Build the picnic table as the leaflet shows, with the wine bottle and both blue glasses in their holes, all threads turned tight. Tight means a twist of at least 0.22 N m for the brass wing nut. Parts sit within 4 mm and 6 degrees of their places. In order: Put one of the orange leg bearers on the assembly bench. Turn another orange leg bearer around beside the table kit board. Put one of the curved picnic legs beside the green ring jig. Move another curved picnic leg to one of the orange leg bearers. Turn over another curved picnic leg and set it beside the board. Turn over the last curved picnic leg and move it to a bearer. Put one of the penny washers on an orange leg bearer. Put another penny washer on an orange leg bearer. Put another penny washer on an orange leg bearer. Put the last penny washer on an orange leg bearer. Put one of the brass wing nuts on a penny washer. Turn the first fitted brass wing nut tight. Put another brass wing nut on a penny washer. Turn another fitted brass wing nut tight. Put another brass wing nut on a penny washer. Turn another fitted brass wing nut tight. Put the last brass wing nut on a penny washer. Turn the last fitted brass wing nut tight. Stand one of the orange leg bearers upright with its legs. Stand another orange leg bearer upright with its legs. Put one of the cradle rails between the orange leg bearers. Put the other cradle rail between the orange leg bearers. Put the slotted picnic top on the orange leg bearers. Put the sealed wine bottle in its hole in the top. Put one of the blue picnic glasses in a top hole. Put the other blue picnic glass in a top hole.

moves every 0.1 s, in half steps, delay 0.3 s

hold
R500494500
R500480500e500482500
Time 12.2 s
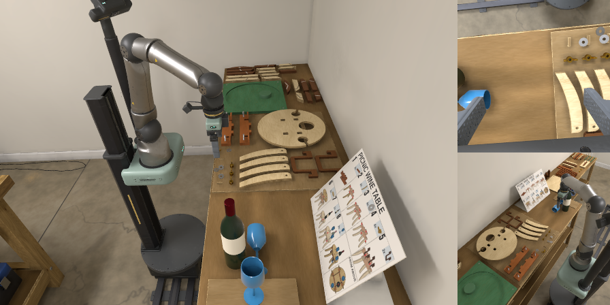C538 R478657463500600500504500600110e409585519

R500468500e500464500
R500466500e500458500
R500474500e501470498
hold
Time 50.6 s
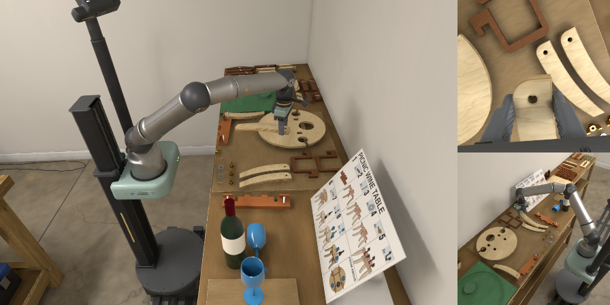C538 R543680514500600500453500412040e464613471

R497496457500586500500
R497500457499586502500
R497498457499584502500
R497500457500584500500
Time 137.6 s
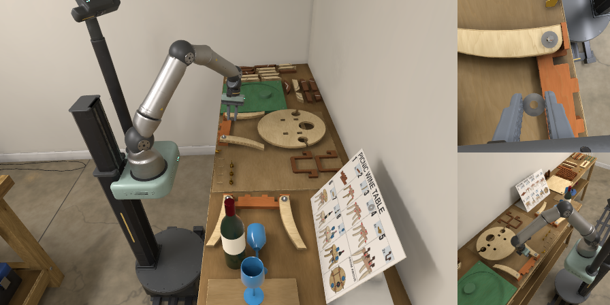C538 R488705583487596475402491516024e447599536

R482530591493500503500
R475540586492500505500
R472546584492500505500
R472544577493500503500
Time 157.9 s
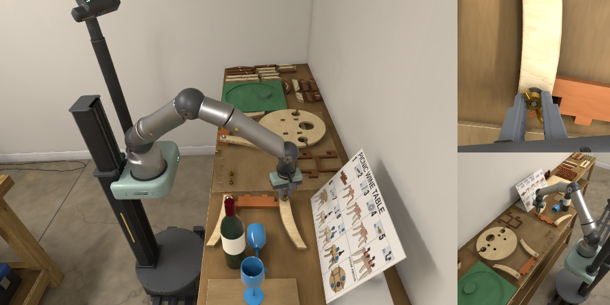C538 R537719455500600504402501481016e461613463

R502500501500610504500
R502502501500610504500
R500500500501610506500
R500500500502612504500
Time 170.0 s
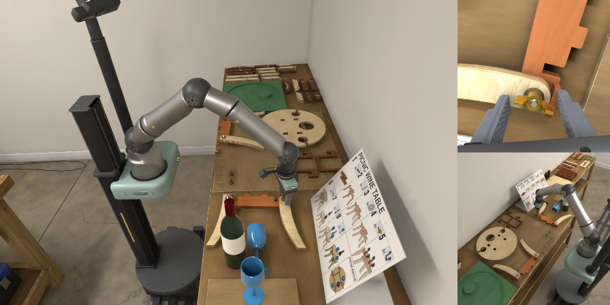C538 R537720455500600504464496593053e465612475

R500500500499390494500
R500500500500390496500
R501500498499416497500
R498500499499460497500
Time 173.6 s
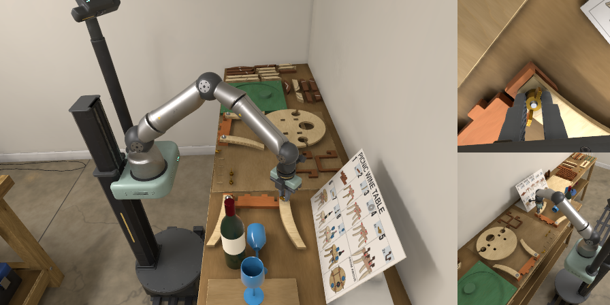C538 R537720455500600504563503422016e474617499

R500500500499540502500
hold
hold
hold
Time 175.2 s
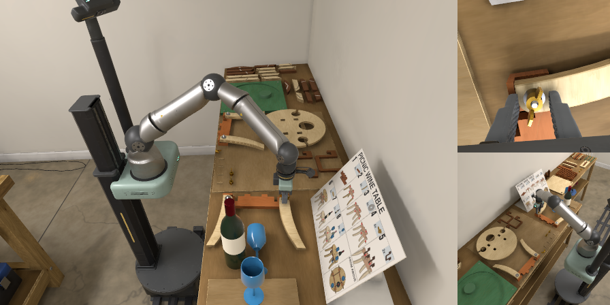C538 R537720455501600504486504401048e476621506

R500498500498474499500
R500498500499428497500
R500496500500396496500
R498496499500386496500
R500496500499384494500
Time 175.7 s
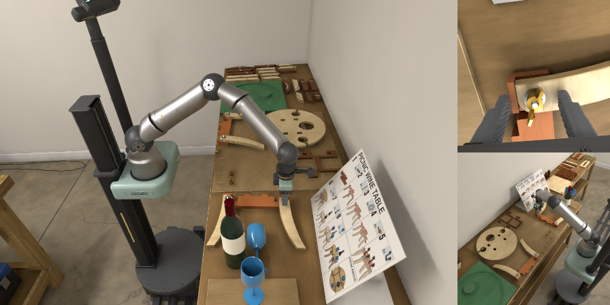C538 R537720455500600504494504400053e476621506

R500496500499386494500
R500496500500386496500
R500496500499386497500
R501496498499386494500
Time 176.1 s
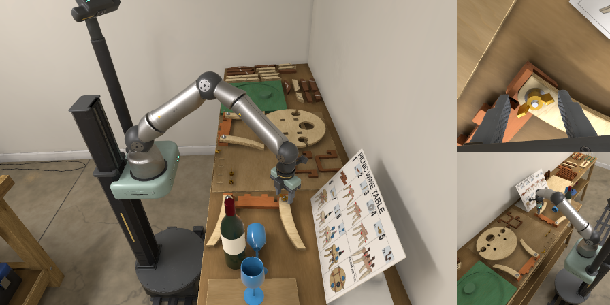C538 R537719455501600504570502429053e473616499

R500496500499386494500
R498498499500386496500
R500496500500386496500
R501496498499386494500
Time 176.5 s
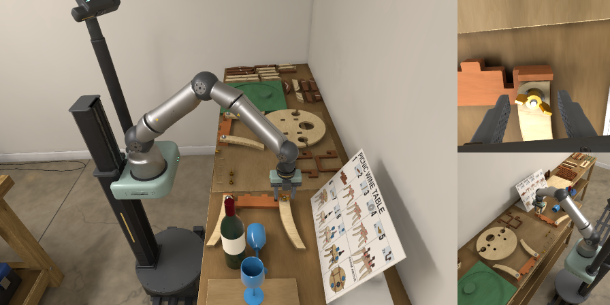C538 R537719455501600504600499508053e470613491

R500498500498386496500
R500500500499386497500
R500500500500386496500e490500472
R500500500500384496500
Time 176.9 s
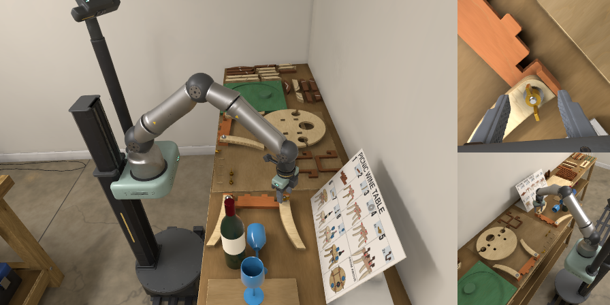C538 R537718454501600504558496582053e467611484

R499500502500384496500
R498500499499386494500
R498500499499386494500
R502500501500386496500
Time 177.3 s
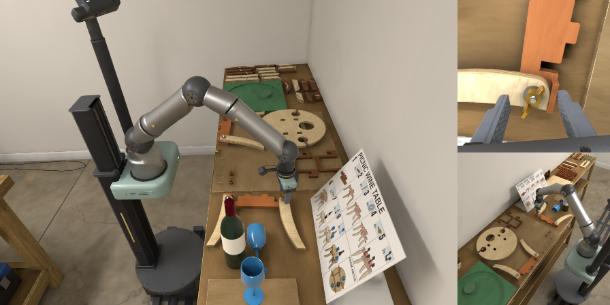C538 R537718455500600504474496596053e465611477

R500500500500386496500
R500500500499386494500
R500500500499386494500
R500502500500386496500
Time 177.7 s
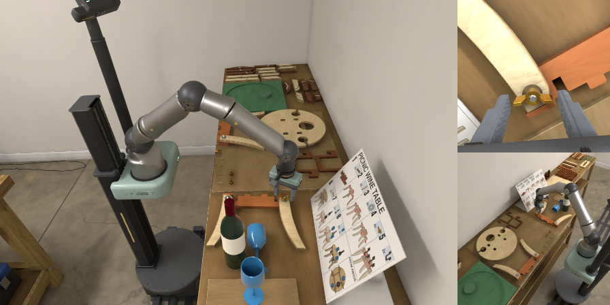C538 R537718455500600505409498541053e462611469

R500500500500386496500
R500500500499412497500
R500500500499458497500
hold
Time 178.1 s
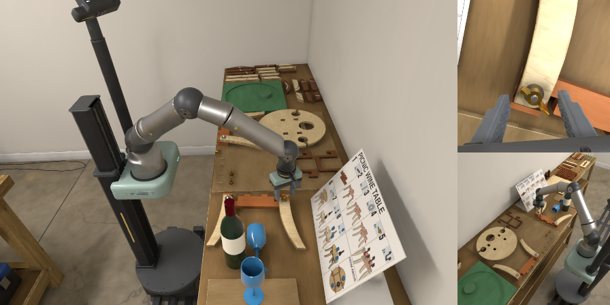C538 R537718454500600504410502456053e460613461

hold
hold
R500500500503500499460
R499498497506500499460
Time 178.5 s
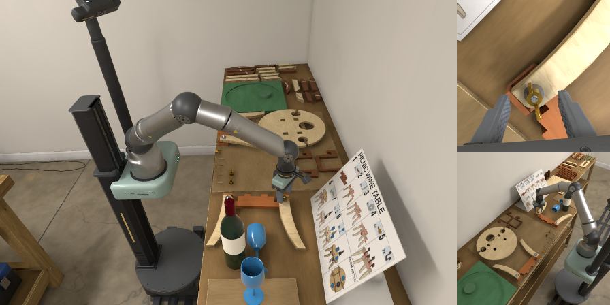C538 R537718454500600504435503424053e459614458

R499500497506500499468
R500500500503506499500
R502500501501546503500
R500500500500588507500
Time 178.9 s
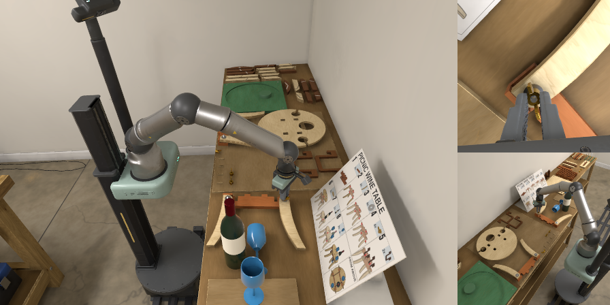C538 R537717454501600507435506424009e458615457

R500500500502604508497
R500500500502606508509
R500500500502608508500
R500500500500608507500
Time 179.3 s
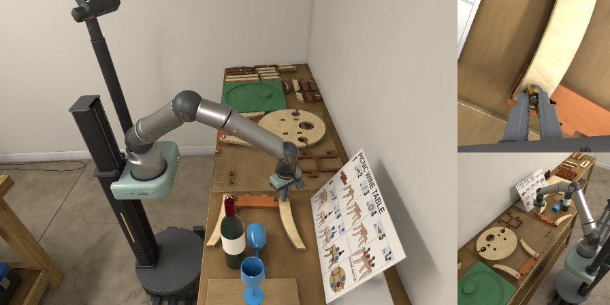C538 R537718454501600507413504451010e459614459

R500500500500606507500
R500500500502606508500
R500500500502608508500
R502502501502608508500
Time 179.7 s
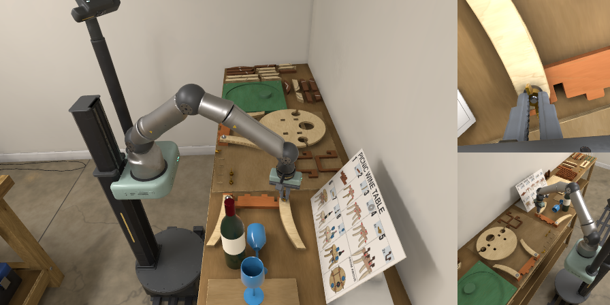C538 R537718454501600507408498540010e461612466

R501506503499608509500
R501512503495608508500
R501518503494608506500
R501522503495608504500
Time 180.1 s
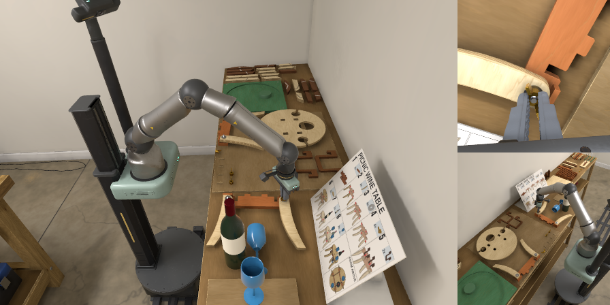C538 R537718454501600508467493594010e464611473

R499526502495608504500
R500530500495606504500
R500532500498590503500
R500532500501574503500
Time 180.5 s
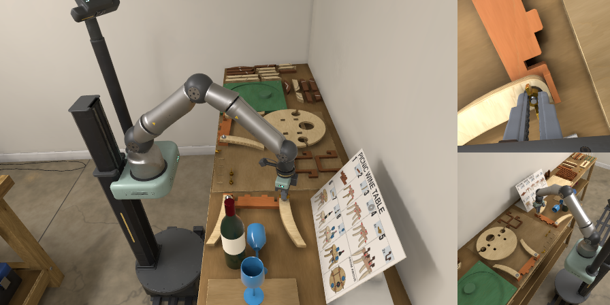C538 R537719455502600502547497588010e467611483

R500532500502566501500
R500532500500566500500
R500532500500566500500
R500532500502562501500
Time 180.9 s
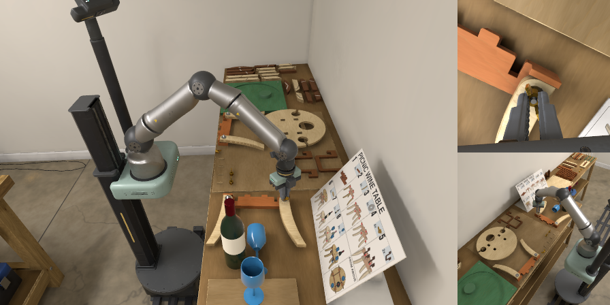C538 R537719455501600500591499541010e469612491

R499532502502538501500e516520515
R499532502502514501500e513516509
Re510512499
hold
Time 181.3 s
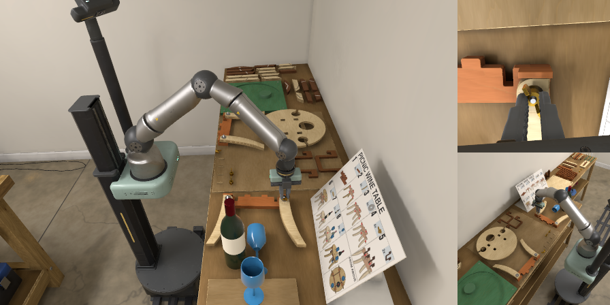C538 R537719455501600500600499497012e471613495

R499532502501502503510
R499530502502502501503
R499528502
R496524500504500500500
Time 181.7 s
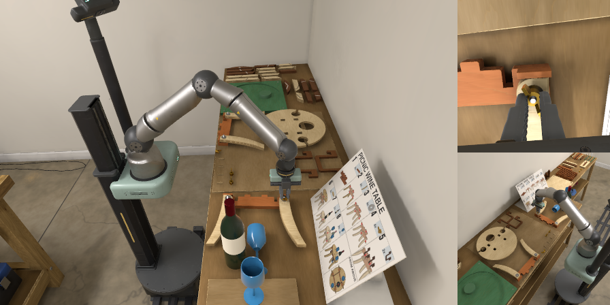C538 R537719455501600500600499494013e471614496

R499518497507498500500
R500512496508498498500
R500504493508500498500
R500500493508500498500
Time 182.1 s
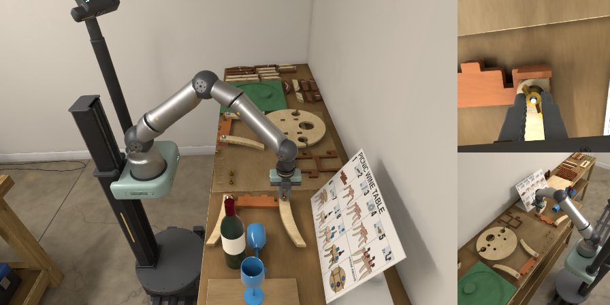C538 R537719455501600502600499493016e471614495

R500496496507498497500
hold
hold
R500502500
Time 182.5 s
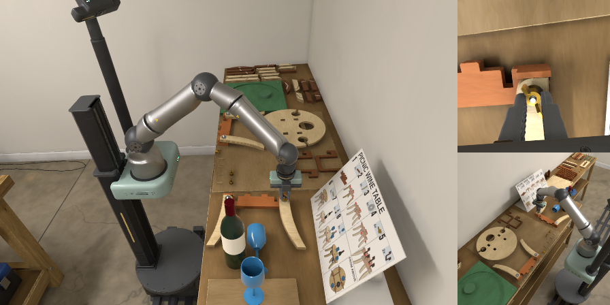C538 R537718454502600508600498493016e471614491

hold
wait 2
R499482497502498501516
R496462500
R476464511497494501500
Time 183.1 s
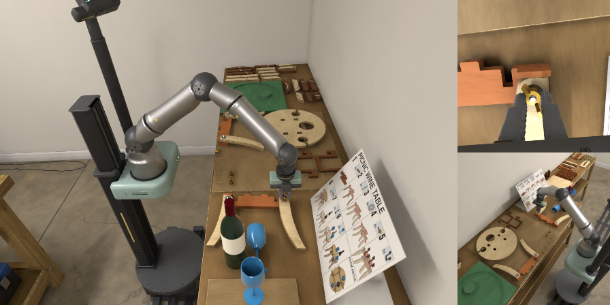C538 R537718454503600509600498494016e470613490

R456478528497490501500
R437496543497486501500
R422512552496482500500
R417518559494480501500
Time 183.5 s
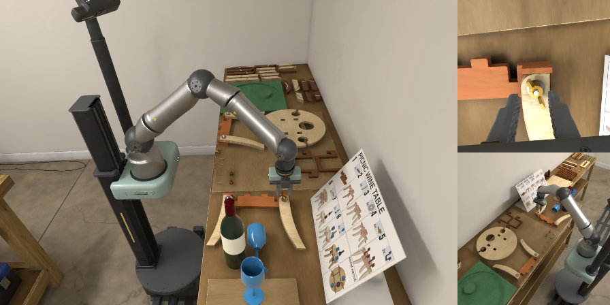C538 R535712454502600509600498496032e467609491

R417518559494480501500
R416518557496480502500
R414518559496480502500
R417520559496480500500
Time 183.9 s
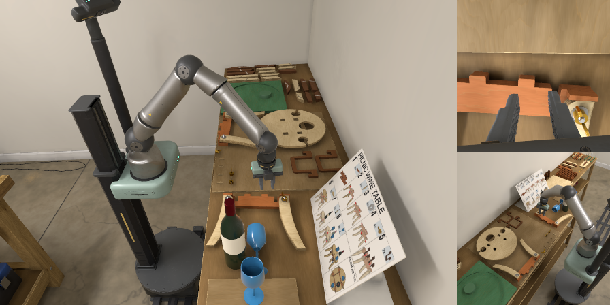C538 R521713464502600507600498507032e457599498

R417518559496480500500
R416518557496482502500
R422518555496482502500
R453510532
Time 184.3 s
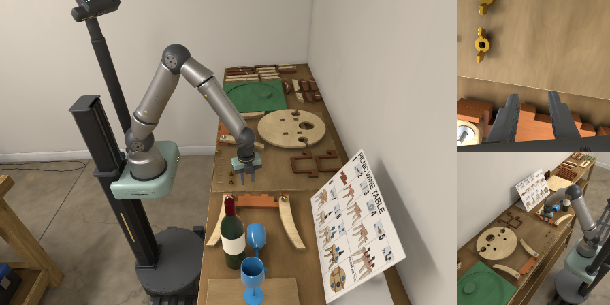C538 R500718478501600503597499525032e446591503

R485502509
R500502500500500500500
hold
R500500500
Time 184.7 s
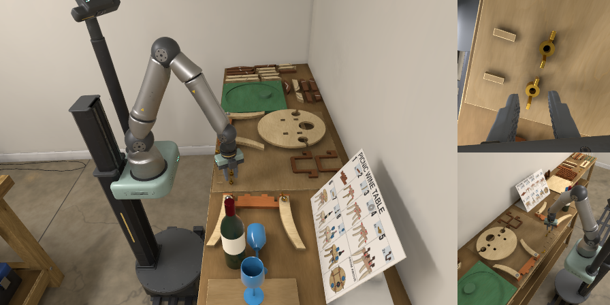C538 R485721488500600500593500536032e439586507

R501502498
R500518500
R500534500
R502534501
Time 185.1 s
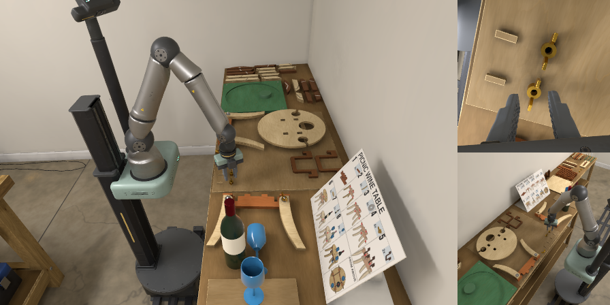C538 R484721489500600500593500536032e439586507

R500522500
R500510500500500500500
hold
hold
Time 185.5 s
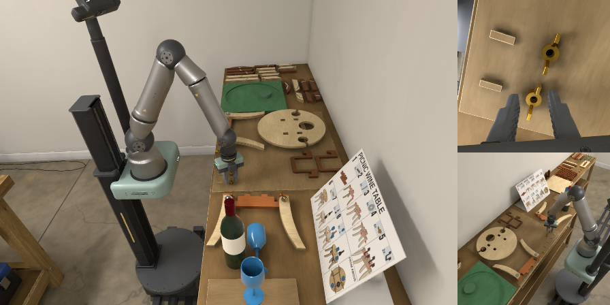C538 R485726489500600500593500536032e444589506

hold
R500500500500500500468
hold
hold
hold
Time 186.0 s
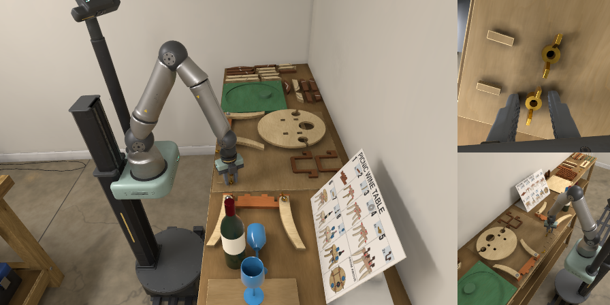C538 R485728489500600500593500536032e445590506

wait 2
R500478500
R500458500500496500500
R498456492500474500500
R498466484502448501500
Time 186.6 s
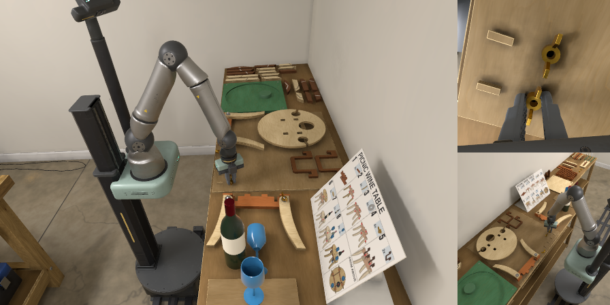C538 R485728489500600500593500536016e445590506

R497478479502428501500
R495490478501416498500
R496496476503412499500
R496496476503410499500
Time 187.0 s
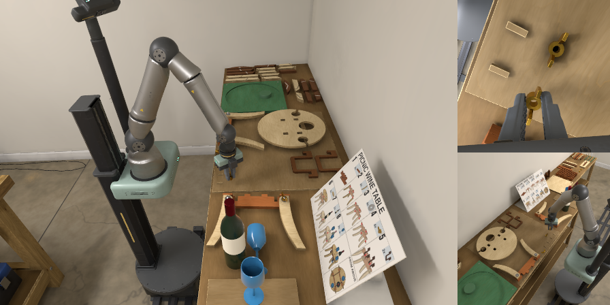C538 R484719487500600500584500554016e437585504

R496494476502412497500
R495494475502412497500
R495496475502410497500
R496496476502412497500
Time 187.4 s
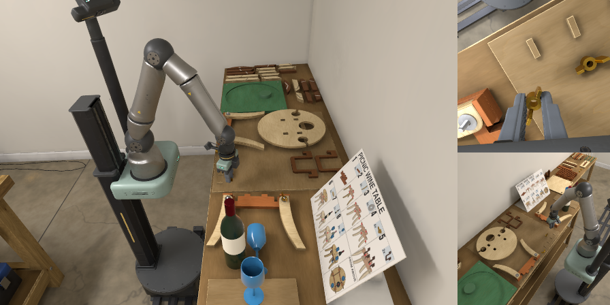C538 R483718482500600502533498594016e435584497

R496496476500412496500
R496496476500410496500
R496496476500410496500
R494496477503412495500
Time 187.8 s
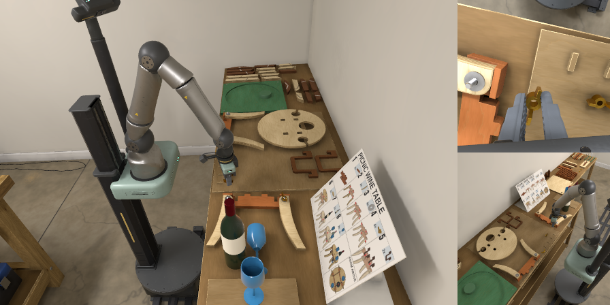C538 R482716477500600504466496594016e432584489

R494496477503412495500
R495496475502412494500
R496496476500410493500
R496494476500410493500
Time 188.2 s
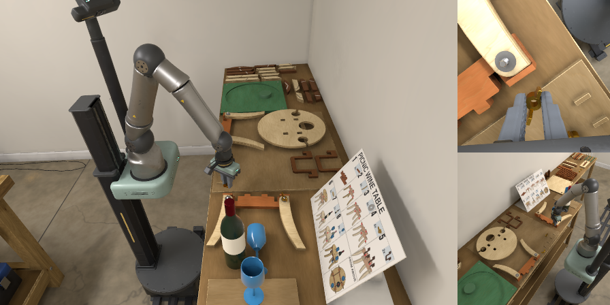C538 R481715471501600506414498552016e430584483

R496494476502412494500
R495496478503412492500
R494496477503412492500e486504474
R495496478503418492500e488504478
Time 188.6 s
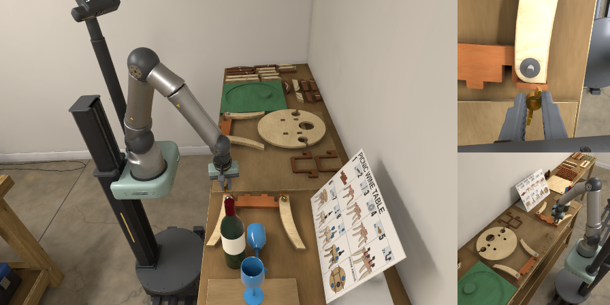C538 R480714466501600507401502486016e426584476

R499498487500448496500e491504485
Re496502495
hold
R500500500500500500500
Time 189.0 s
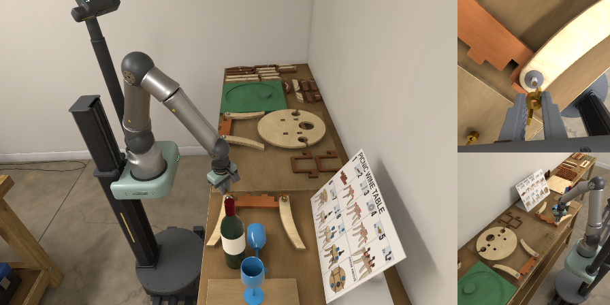C538 R479713461501599510431508428016e423585470

hold
hold
R502502497
R506506494
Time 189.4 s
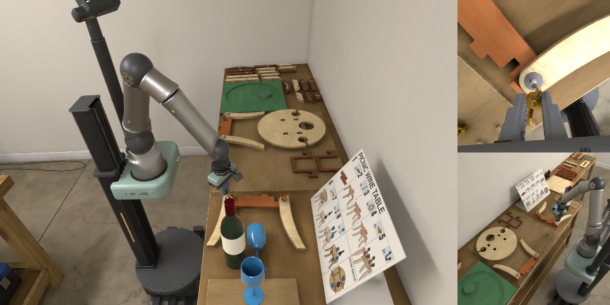C538 R479713460501599510437508423016e423585470

R507506493
R506506494
R506506494
R507506497
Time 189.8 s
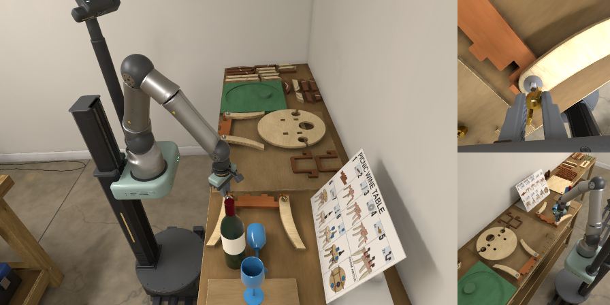C538 R480714460501599510437508423016e424586469

R503504499
R500506500
R500508500
R502510501
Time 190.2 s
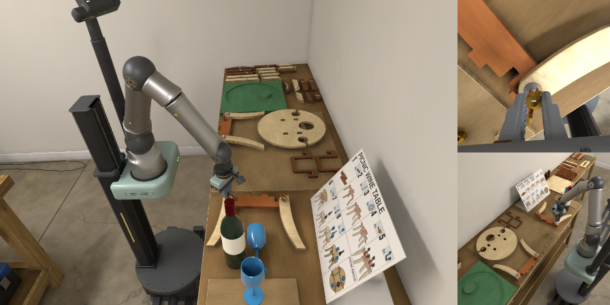C538 R481716459501599510437508423016e425587467

R499510502
R500510500
R500510500
hold
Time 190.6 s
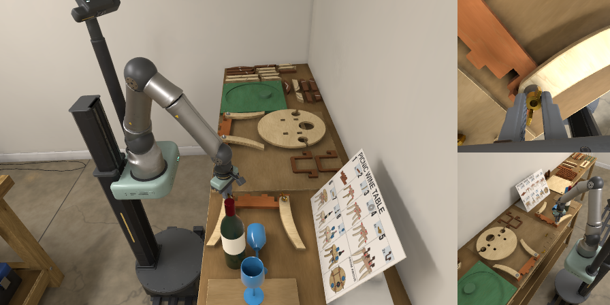C538 R482717459501599510437508423016e426588466

R500502500
R500500500
hold
hold
hold
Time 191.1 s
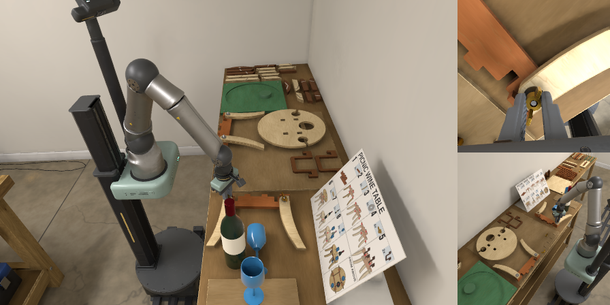C538 R481719459501599510437508423016e427588466

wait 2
R500500500501548506500
R500500500503596509500
R500500500502612511500
R500500500502612511500
R502500501502612511500
R502500501502612511500
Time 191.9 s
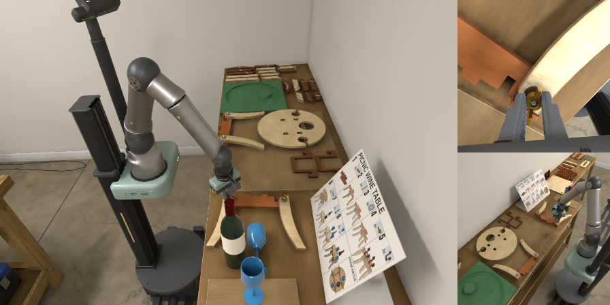C538 R481719459501599511413506451016e429588468

R500500500502612511500
R500500500502612511500
R500500500502612511500
R500500500502612511500
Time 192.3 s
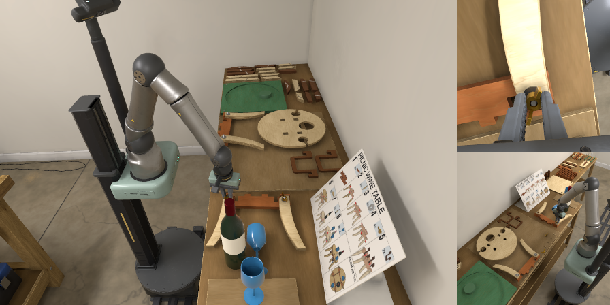C538 R482719459502599511406498534016e432587474

R500500500502614511500
R500500500502614511500
R500500500502612511500
R500500500501612510500
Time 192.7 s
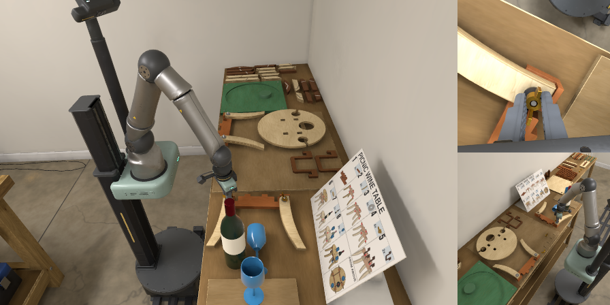C538 R481719459503599510464492593016e434587479

R500500500501612510500
R500500500503612509500
R500500500503614509500e519506534
R500500500501614510500
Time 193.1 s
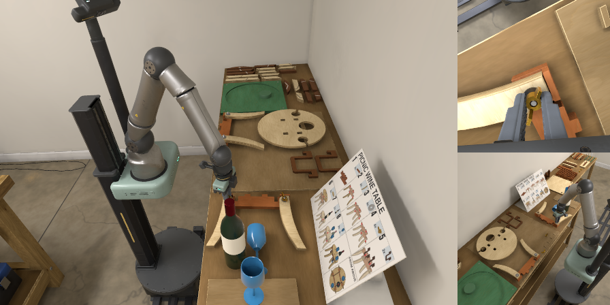C538 R481719459502600508549491587016e438587486

R502500501501612510500
R500500500503612509500
R500500500502612511500
R500500500501612510500
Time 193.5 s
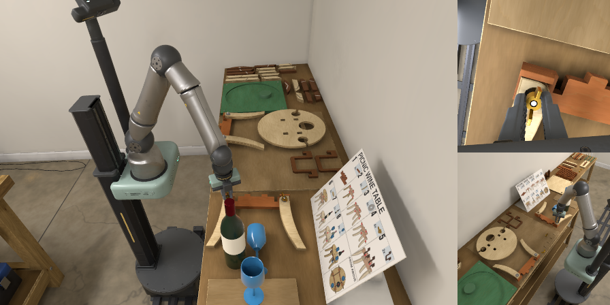C538 R481719459502600508598497519016e442588493

R500500500501612510500
R500500500502614511500
R500500500502614511500
R500500500502612511500
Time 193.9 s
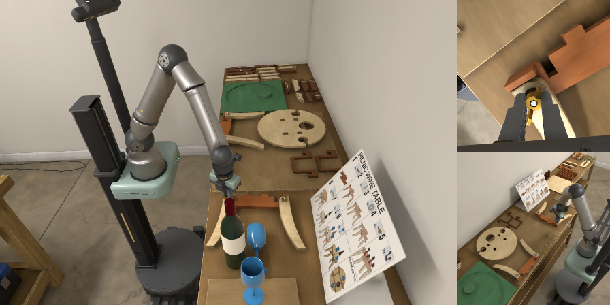C538 R482719459501600508578505438016e446591500

R500500500502612511500
R500500500501604510500
R500500500501564506500
R500500500501522503500
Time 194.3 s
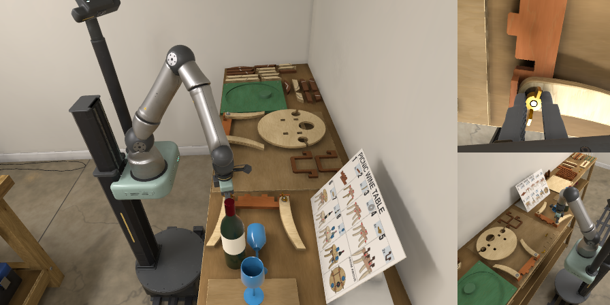C538 R481719459500600509513509401016e451594507

R500500500500504500500
hold
R500500500500500500537
hold
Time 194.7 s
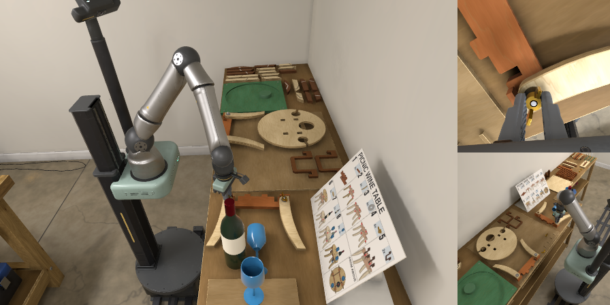C538 R481719459500599510454509412016e454597512

hold
hold
hold
hold
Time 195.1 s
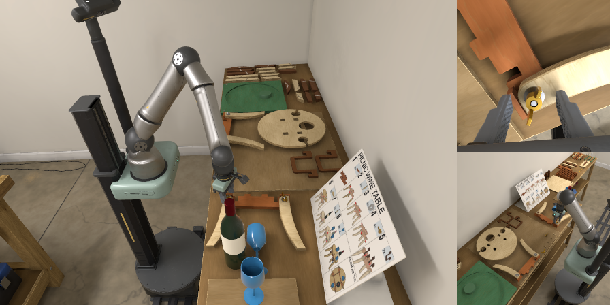C538 R481719459500599510453509412048e454597512

R500500500500492500500
R500500500500454496500
R500500500499412490500
R498500499498394489500
R500500500499390490500
